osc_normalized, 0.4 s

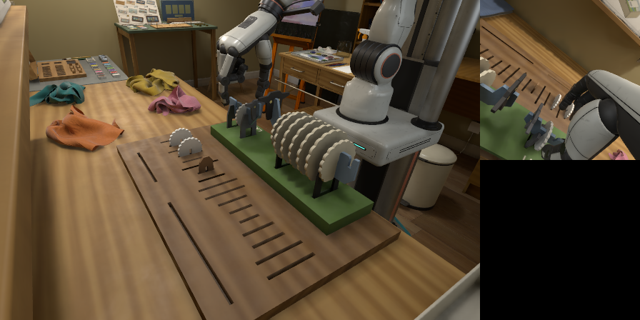R 530 -21 160, 2 0 -100, 100 1 2, 52, tips 21 16 176, 21 116 178, 9 62 105, -14 57 94, -30 56 84. Camera 912 583 405, -45 -72 -52, -86 52 3

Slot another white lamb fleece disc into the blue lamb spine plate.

[0.454, -0.049, 0.019, -0.002, 0.005, 0.000, 0.25, 0.000, 0.000, 0.000, 0.000, 0.000, 0.000, 0.000, 0.000, 0.000, 0.000, 0.000, 0.000, 0.000, 0.000, 0.000]
